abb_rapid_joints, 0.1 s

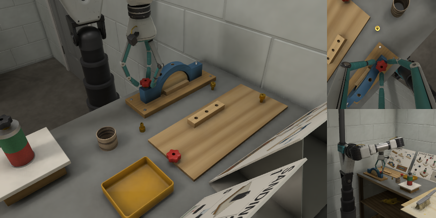R joints 104 20 -109 101 -82 74 61, 435 36 90, 0 0 -100, -95 -30 0, 43, tips 0 -28 199, 24 13 199, -24 14 199. Torso joints 371. Camera 1062 -261 517, -69 39 -62, 52 85 -4
MoveAbsJ [103.6,19.9,-108.7,101.2,-81.6,73.9,61.0], vmax, fine, tool0;
g_MoveTo 42.6;
Set_thumb [0.0,-28.0,199.4];
Set_index [23.7,13.4,199.0];
Set_middle [-24.1,14.2,199.5];
Set_torso [371.3];

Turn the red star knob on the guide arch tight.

MoveAbsJ [101.9,20.3,-106.9,101.1,-83.0,75.4,21.7], vmax, fine, tool0;
g_MoveTo 43.3;
Set_thumb [0.0,-27.3,199.0];
Set_index [24.5,14.3,200.0];
Set_middle [-24.1,14.1,199.6];
Set_torso [372.9];
